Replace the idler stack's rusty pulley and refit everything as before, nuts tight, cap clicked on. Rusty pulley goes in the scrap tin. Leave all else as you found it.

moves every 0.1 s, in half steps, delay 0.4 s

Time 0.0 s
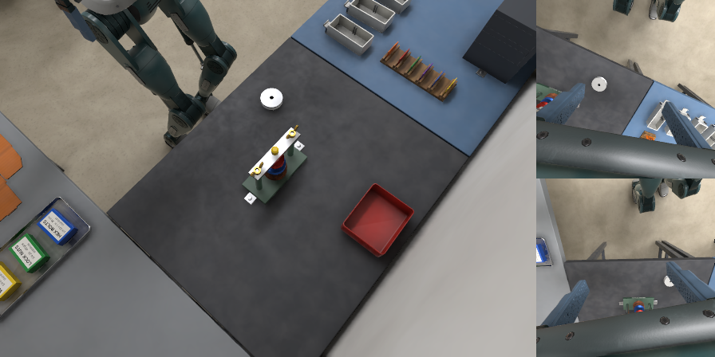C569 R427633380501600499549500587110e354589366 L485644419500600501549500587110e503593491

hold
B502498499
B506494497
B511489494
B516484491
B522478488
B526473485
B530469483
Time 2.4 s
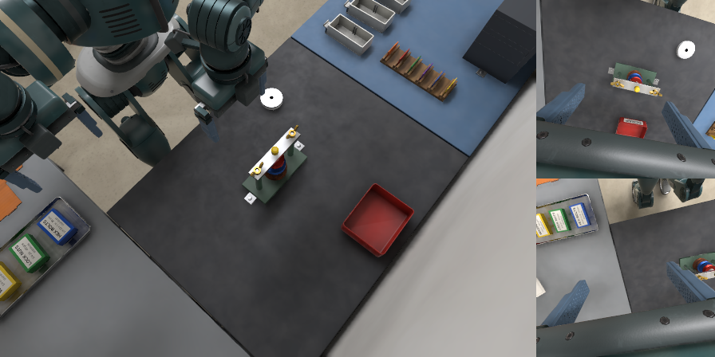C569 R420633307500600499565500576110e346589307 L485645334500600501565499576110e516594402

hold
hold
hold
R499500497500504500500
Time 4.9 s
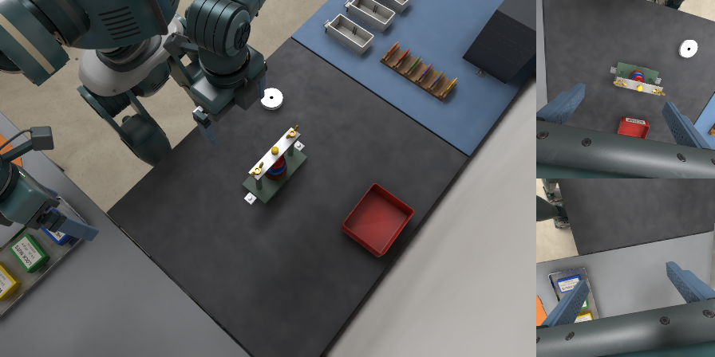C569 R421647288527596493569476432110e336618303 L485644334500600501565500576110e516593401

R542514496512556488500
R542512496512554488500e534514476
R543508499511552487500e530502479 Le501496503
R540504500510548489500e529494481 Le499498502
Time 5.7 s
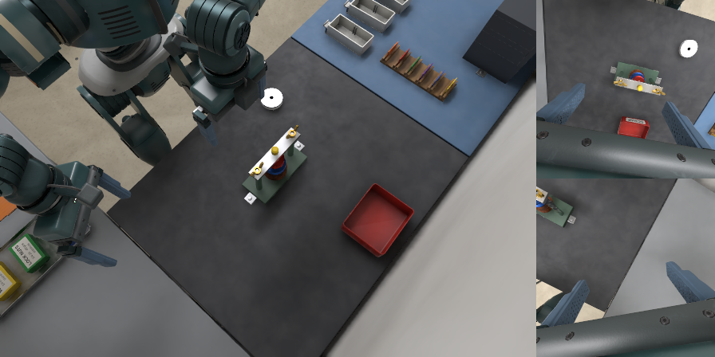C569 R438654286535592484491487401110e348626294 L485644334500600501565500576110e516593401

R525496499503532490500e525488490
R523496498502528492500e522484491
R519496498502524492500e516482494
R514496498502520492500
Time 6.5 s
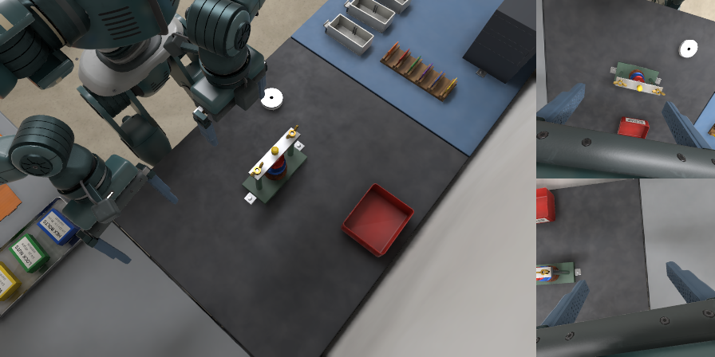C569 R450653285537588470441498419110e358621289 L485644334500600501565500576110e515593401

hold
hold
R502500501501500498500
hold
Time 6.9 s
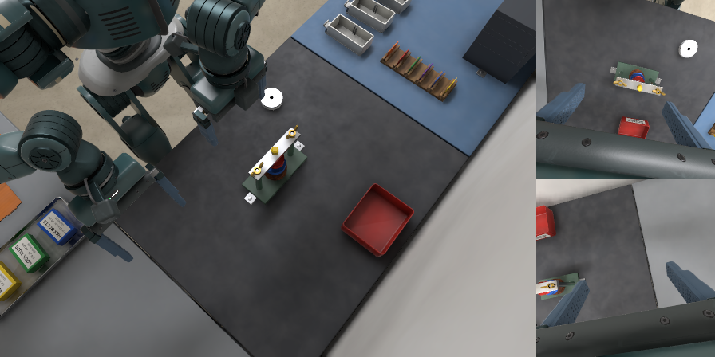C569 R452652285537587467434500425110e359619288 L485644333500600501565500576110e515593401

R504500502500500500500 L503500504
R514500513 L516500512500498500500
R529500527500500500488 L534500526499494502487
R551500550 L559500547499490502500
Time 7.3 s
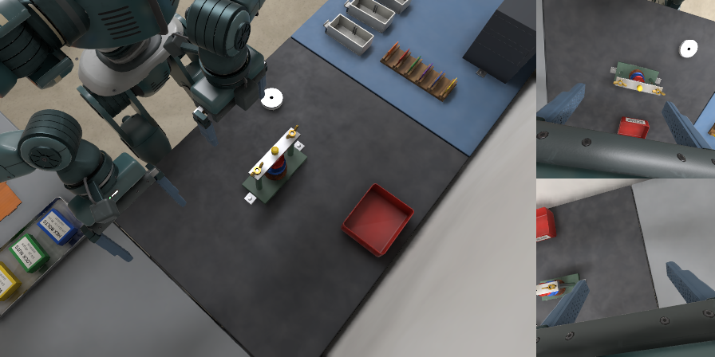C569 R452652285538586467434500425110e359620288 L485644334500600501565500576110e516593401

R572500571499500502460 L581506566500486500460
R589500586499500502464e631466482 L601526580500482500460
R600502596500500500460e647460496 L611552587500482500460
R605518600500500500460e656474509 L613584588500482500460
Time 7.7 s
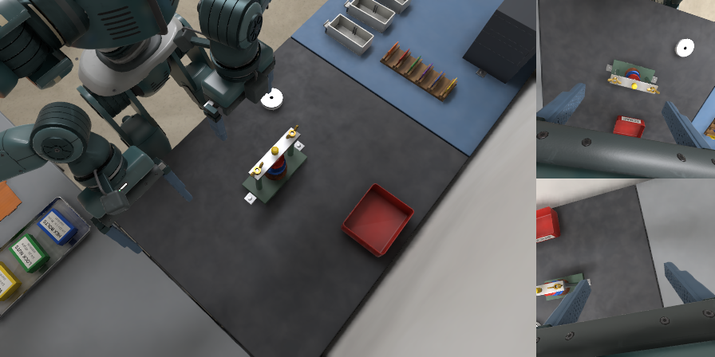C569 R460652293538587467434500425094e367618286 L494644341500600500561500579096e521593408

R605542600500500500460e658492524 L609604587501482498467
R600572596501500498465e648514534 L600608578501482498500
R590588589e633534543 L585600568500484500500
R574586572e606540543 L560570549500490500500
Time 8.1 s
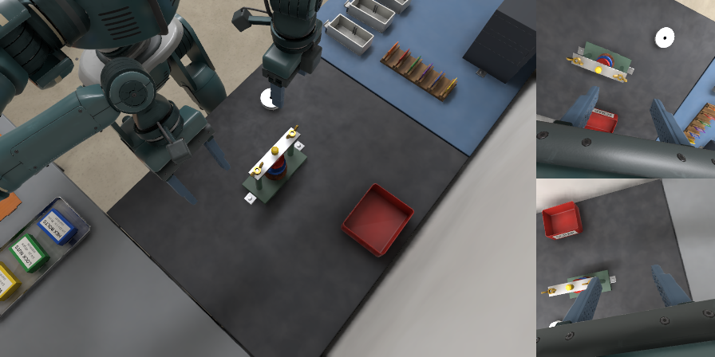C569 R482655313537587467434500425058e398611285 L517658360499600500550501587060e534600430

R554568553 L537538529501494498500
R530540530 L516514512
R513514511
L500498500
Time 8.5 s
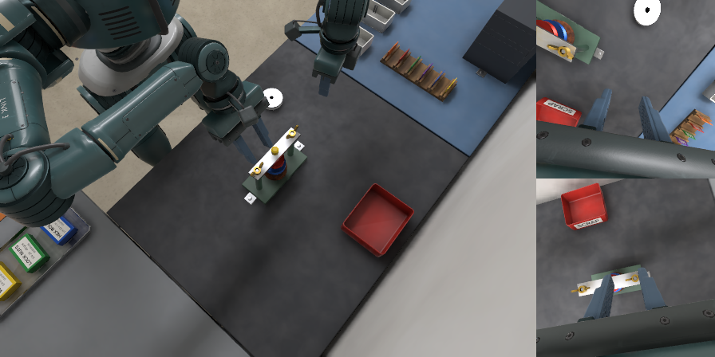C569 R500672331538587467434500425027e426616293 L533676373500600500541501591040e539611446

hold
hold
hold
R501500503
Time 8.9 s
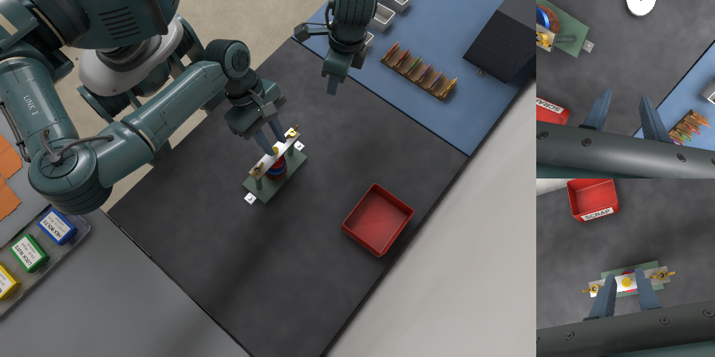C569 R503676334538587467434501425027e432619296 L534678374500600500540500592040e539612448

R499500506
R499502506499500502500
R500506504
R501518503
R499530502
R500534500
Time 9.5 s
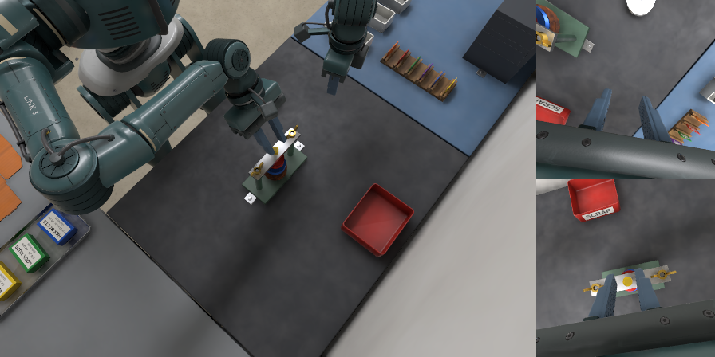C569 R503676335538587467434500425027e433619296 L534677374500600500540500592040e539612448

R500530500
R500520500
R500510500500500500480
hold
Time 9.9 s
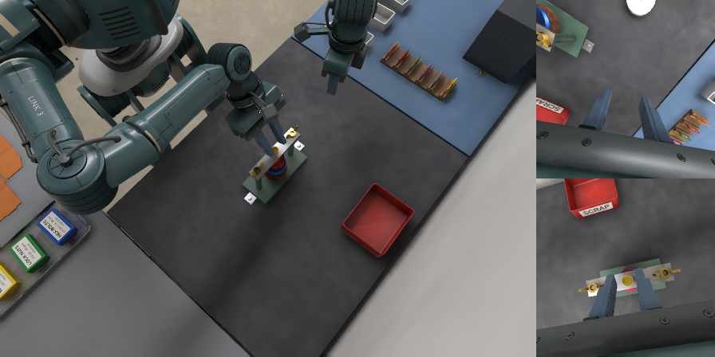C569 R503681335538587467434500425027e434622297 L534677374500600500540500592040e539612448

hold
hold
R500498500
R500488500
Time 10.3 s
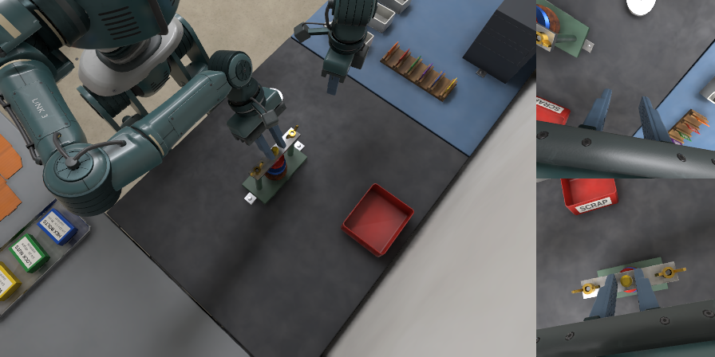C569 R503684335538587467434500425016e434623297 L534677374500600500540500592040e539612448

R499476502 L499500497
R499454502 L486500482
R496440498 L470498461
R490444480 L456500436501498503500
R478454458e456468476 L445502417
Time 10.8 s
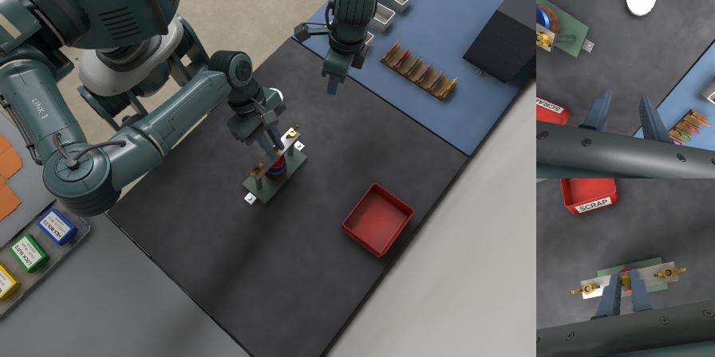C569 R503684335537587468434500425015e434623297 L535678374500600500540500592040e539612448

R460482432 L441500416
R446518409 L447498427
R439564392 L465500449
R437600387 L484502474
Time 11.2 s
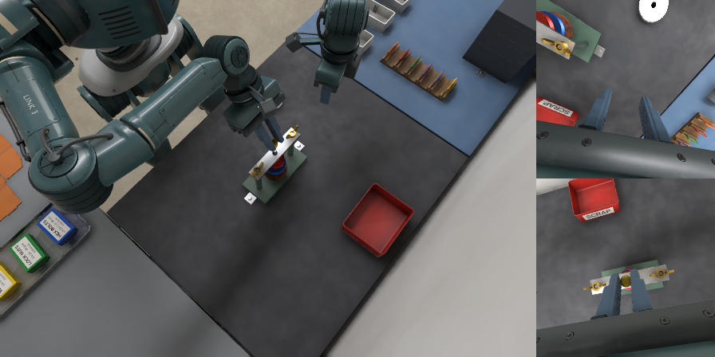C569 R501672332538587467434500425015e428616294 L528677363499600500539500592040e538612434

R441618398501500498500e396556472 L495500491498500499500
R449618413e418548486
R463600440
R479576465
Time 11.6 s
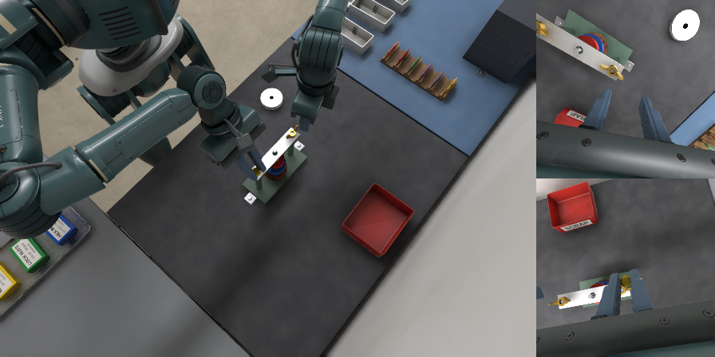C569 R490679312538587467434500425015e406623284 L518677350499600501539500592040e535612422

R492542485
R498516495
hold
hold
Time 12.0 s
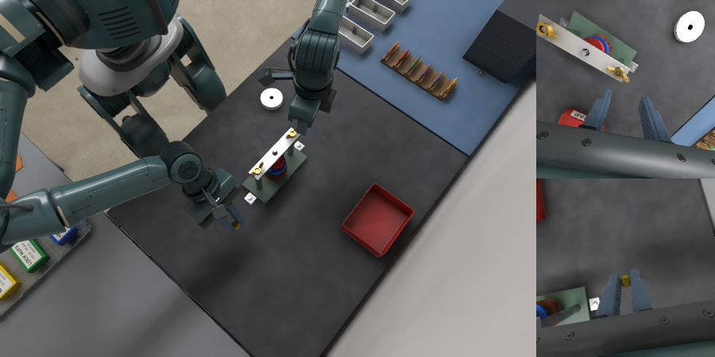C569 R480703295538587468435500424015e394633283 L518677349500600500539500592040e534612422

hold
hold
hold
R501500503
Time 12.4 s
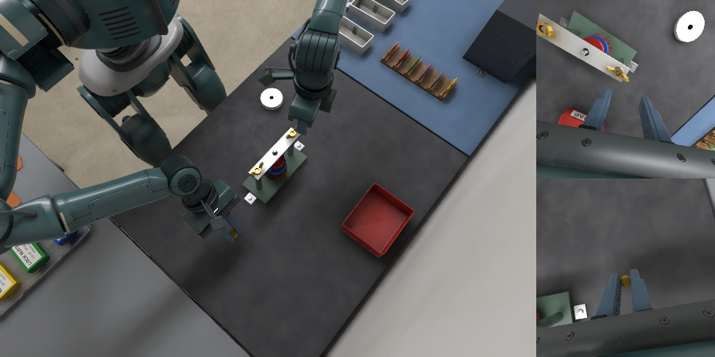C569 R479706294538587467435500424015e394634283 L518677349500600500539500592040e534612422

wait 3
R501514498 L498512504
R501528498 L496526505
R501534498 L496532503e500508496
R501530498 L500528500
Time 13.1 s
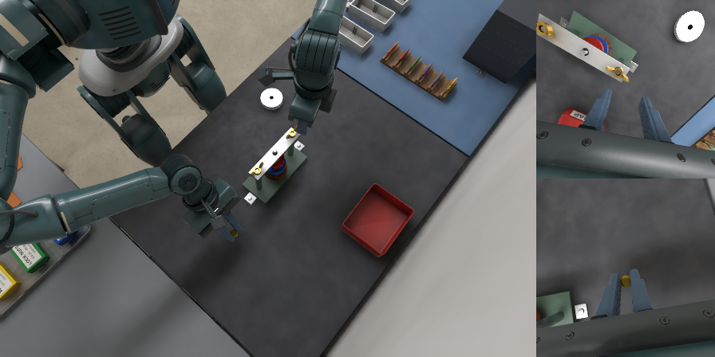C569 R479706294538586467435500424015e394634283 L518677349500600500539500592040e535612422

R500520500 L500520500
R500510500500500500512 L501512503
L503506521
L503502539
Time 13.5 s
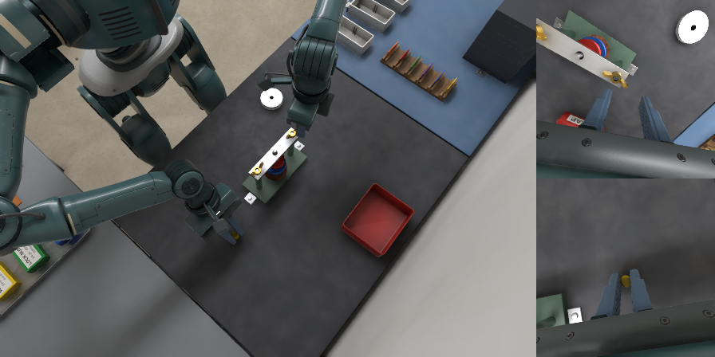C569 R480713294538587467435500424015e395637283 L517683350500600500539500592040e535613422

L479500543
L452500530
L443500503
R500494500 L452498475
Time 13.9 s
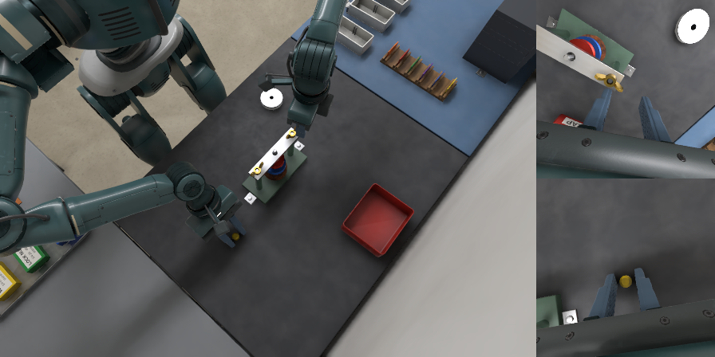C569 R480714294538587467435500424027e395638283 L518685354500600500539500592041e536614425

R500478500e499480497 L486498455
R495454502502498505500e491472496 L520498450
R478422509512486526500e480466495 L548498466
R457398519525472545513e485446495 L562500492
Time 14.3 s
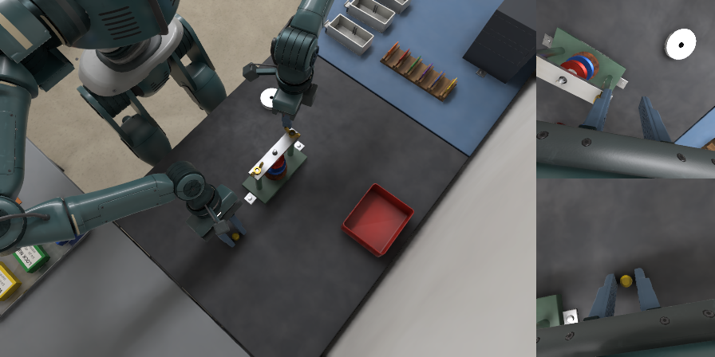C569 R480713294538587467435500424027e395637283 L508685356500600500539500592040e535613423

R447386527534462554500 L546500525
R445382531538460554500 L517500546e514492545
R462404524528472538500 L479498548
R483434512514486518500 L449500535
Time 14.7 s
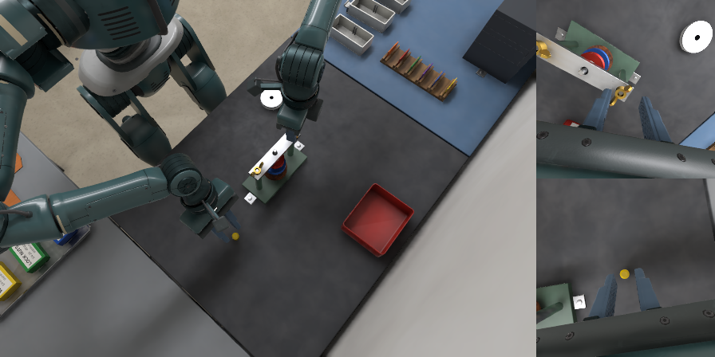C569 R473695296521596482445496416037e392629282 L517685350499600500540500592041e534615420

R494466504 L443500508
L451498478
L484498455
L516500448
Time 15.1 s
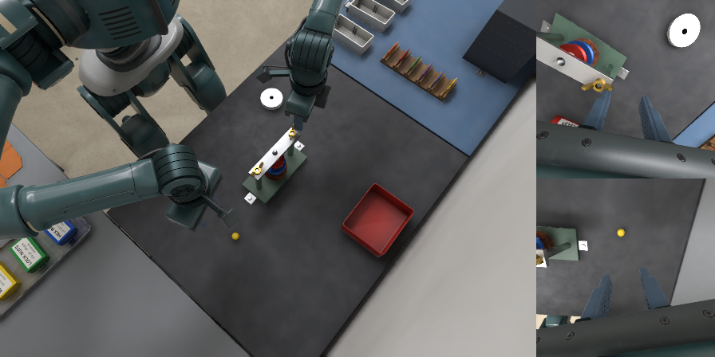C569 R467677300500600500461500408040e393619283 L512685358500600500539500592040e537613427

L546500465
L561498490
L548500521
L518500545
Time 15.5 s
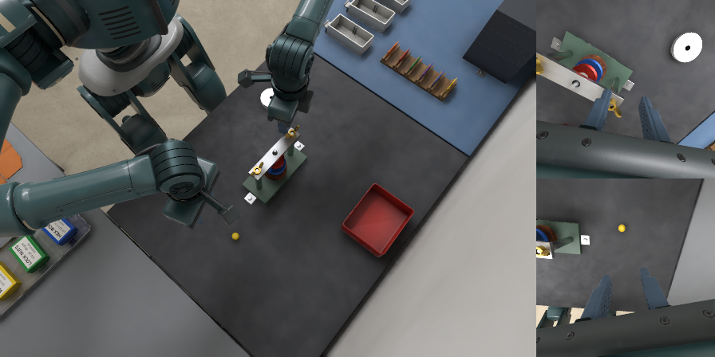C569 R467677300500600500461500408040e394619283 L510684350500600500540500592040e534614420

L483500549e509490536
L455500538e501482516
L443500508e494490486
L448500479
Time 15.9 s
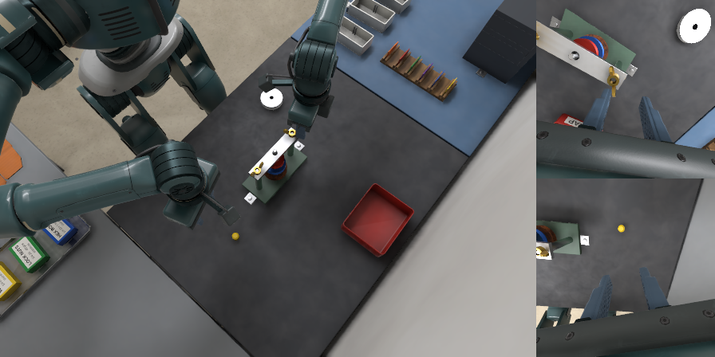C569 R467677300500600500461500408040e394619283 L518684353499600500539501592041e536615425

L481498457
L514500449
L544498464
L560498487
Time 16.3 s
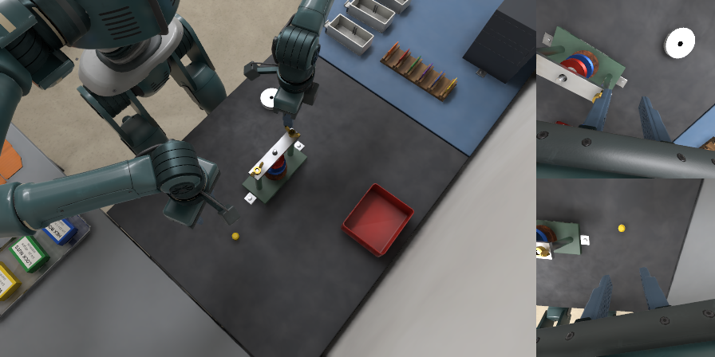C569 R467677300500600500461500408040e394619283 L508684355500600500539500592040e535613424

L551500518
L524500543
L487500549
L456500541
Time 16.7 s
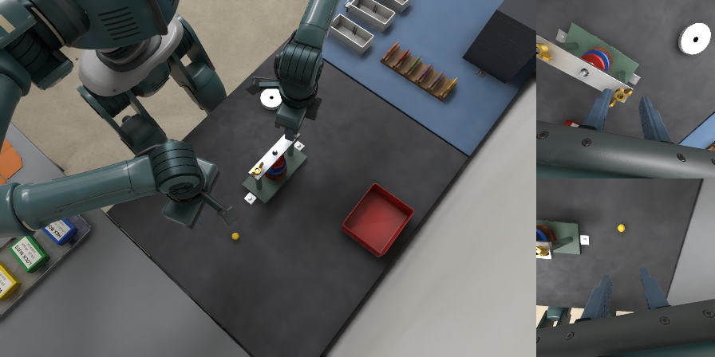C569 R467677300500600500461500408040e394619283 L515684349500600500540500592040e534614420

L441500511
L446498483e487490463
L478498458
L512498448
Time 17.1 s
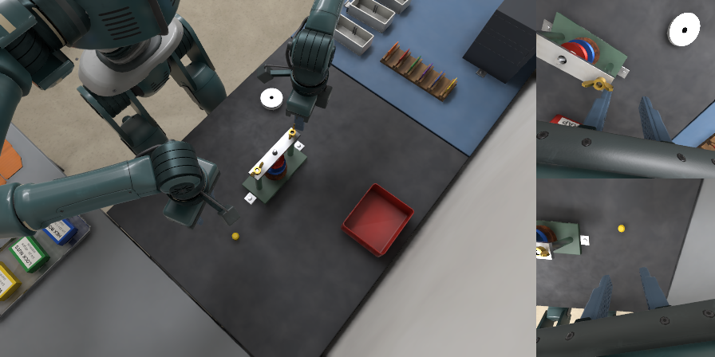C569 R467677300500600500461500408040e394619283 L513684358500600500539500592040e537614428

R500500500 L540500464
L554500486
L542500500
hold
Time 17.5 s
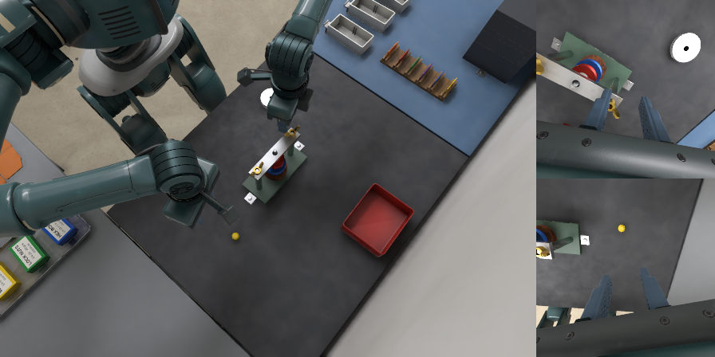C569 R467677300500600500461500408040e394619283 L510684350500600500540500592040e534613420

L503500499
hold
hold
hold
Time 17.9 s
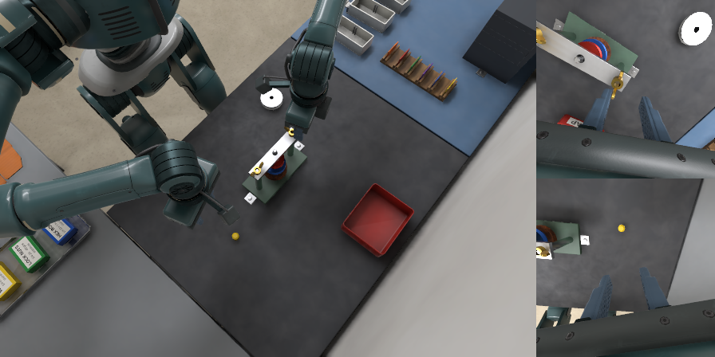C569 R467677300500600500461500408040e394619283 L517684350499600500539500592040e535614421

L488500497500484500500
L475502492500468500500
L470508492500462500500
L475512492500464500500
L482512496500476500500
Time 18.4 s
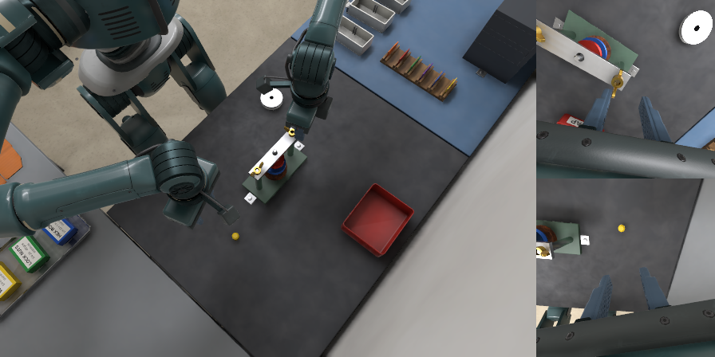C569 R467677300500600500461500408040e394619283 L516684349500600500538500592040e534614420

L494508499500492500467
hold
hold
hold
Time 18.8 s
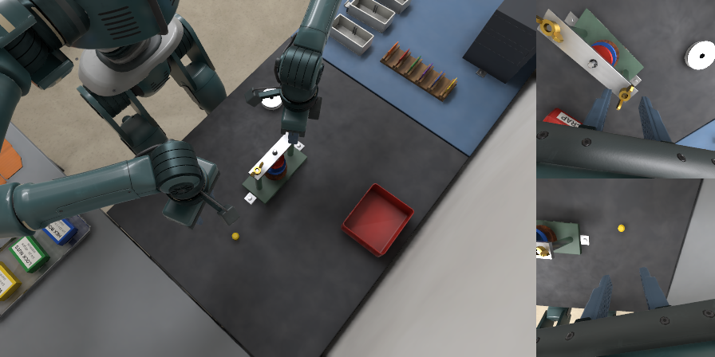C569 R467677300500600500461500408040e394619283 L511685348500600500513500599040e533614417

hold
hold
L500500500500494500500
L500500500500464500500
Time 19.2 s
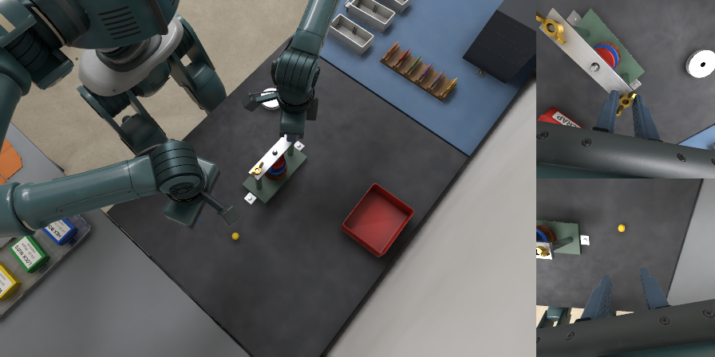C569 R467677300500600500461500408040e394619283 L510686348500600500512500599015e533615417

L500498500500430500500e496488498
L500498500500410500500
L500498500500398500500
L500496500499394502500
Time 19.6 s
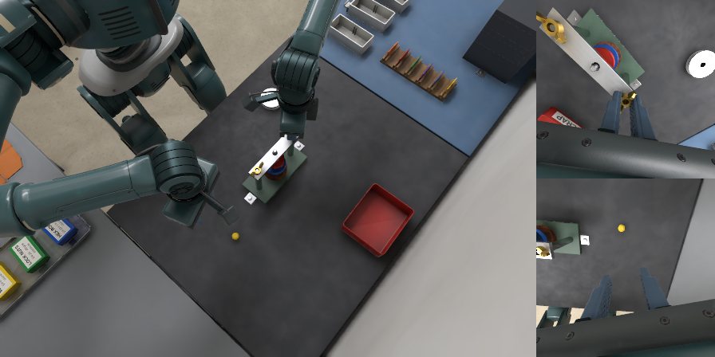C569 R467677300500600500461500408040e394619283 L510686348500600500500500600014e533614417

L500496500499392502500e496484498
L500496500499392502500
L500494500500396500500
L500494500500406500500
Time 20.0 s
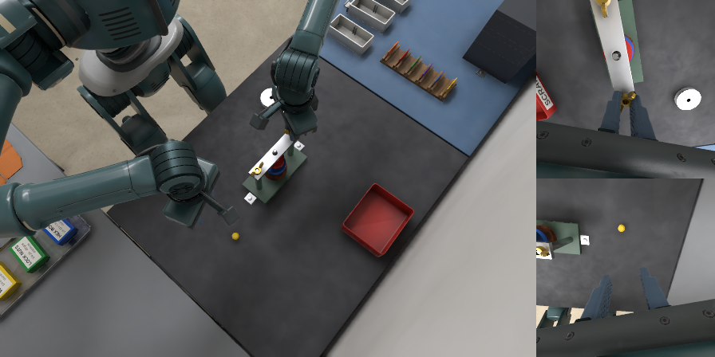C569 R467677300500600500461500408040e394619283 L510686348500600500434500575014e533612417

L500496500500422500500
L500500500500454500500
hold
hold
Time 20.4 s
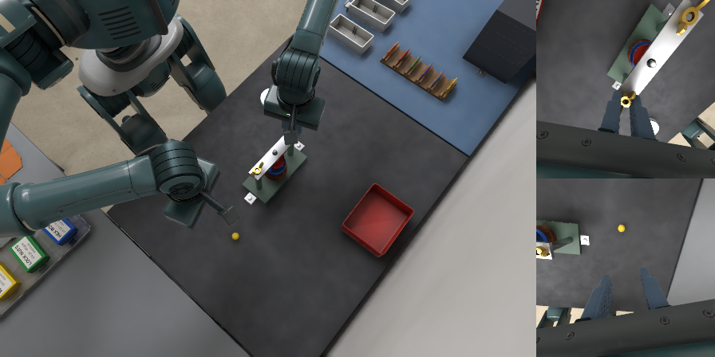C569 R467677300500600500461500408040e394619283 L511685348500600500400500509014e532609416

hold
R514500516 L505488507500492500500
R532502535 L514478516500478500500
R552502559 L536486535499450502500e509478540
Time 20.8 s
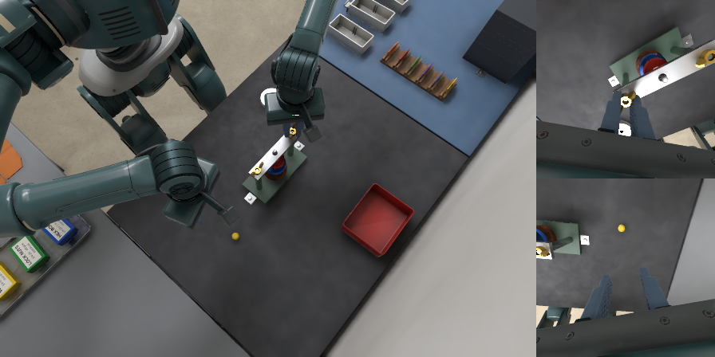C569 R467677300500600500461500408040e394619283 L511685348500600500401500489014e532609416

R564500574 L556508554499422502500e517488557
R567500577 L571548568500402500500e522508564
R558500568 L574584572502396501500
R538500545 L567602564502406501500
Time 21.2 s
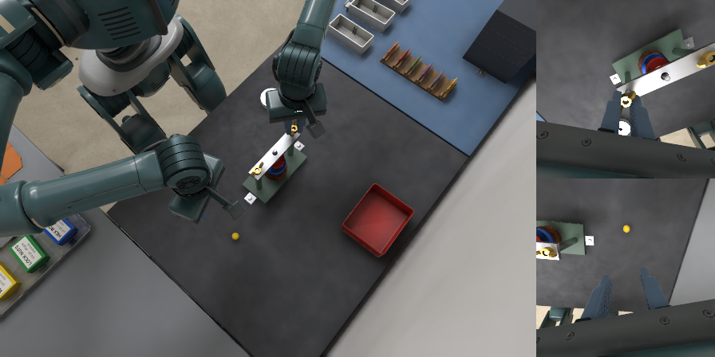C569 R471677305500600500461500408040e402618284 L513682350500600500403500477014e533606421

R519498520 L553598550500424500500
L530570530499456497500
R500500500 L512540512501482498500
L503516504500496500500
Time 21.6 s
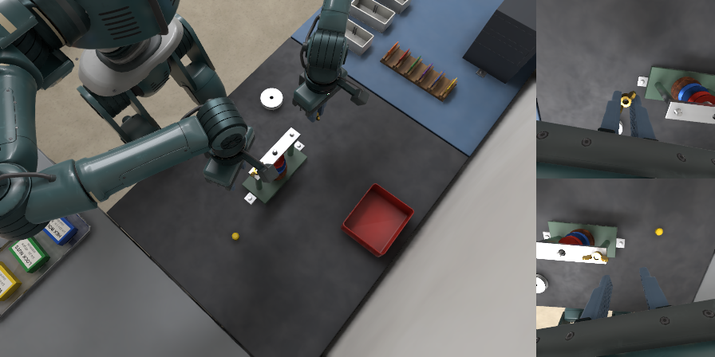C569 R484677321500600500461500408040e417618288 L527695364499600500442500419014e537611433

hold
L500500500
hold
R500500500
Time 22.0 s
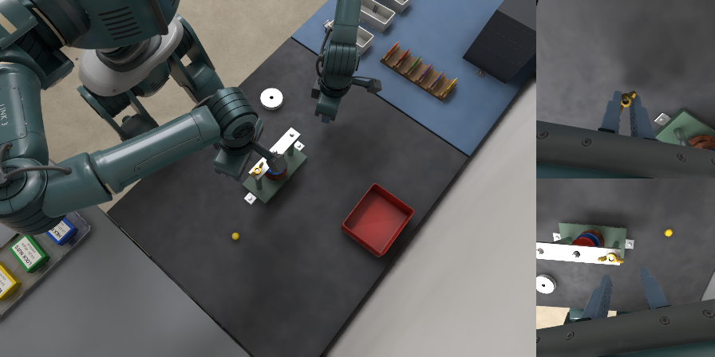C569 R486677322500600500461500408040e418618289 L533708370500600501467501406014e539616435

hold
R500506500 L500500500500510500500
R501518498 L501500498500526500500
R499526497 L501510498500534500500
R499528497 L500524500500532500500
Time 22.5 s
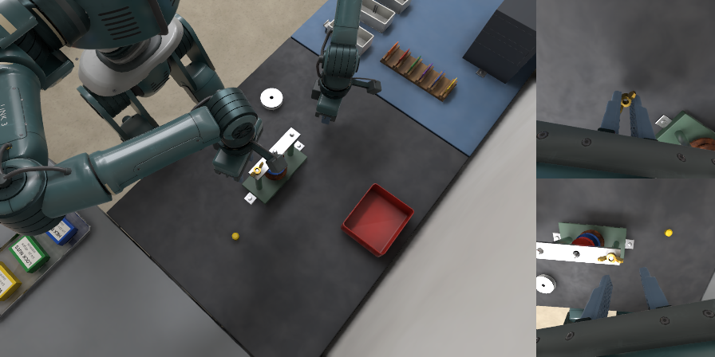C569 R486677322500600500461500408040e418618289 L533708370500600500467500406014e539616435

R500524500 L500532500500522500500
R500516500 L500530500500510500500
R499510488 L498522499
R495504469 L500512500
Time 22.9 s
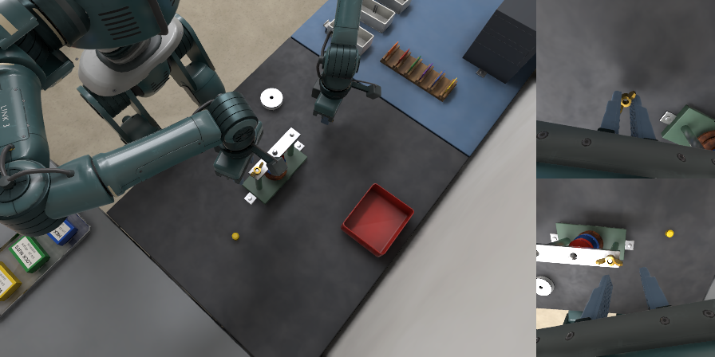C569 R486682322500600500461500408040e418620288 L533711370499600500448500415014e539618434

R509500458 L500504500501500498519
R536500462 L500502500
R556500481
R557498510
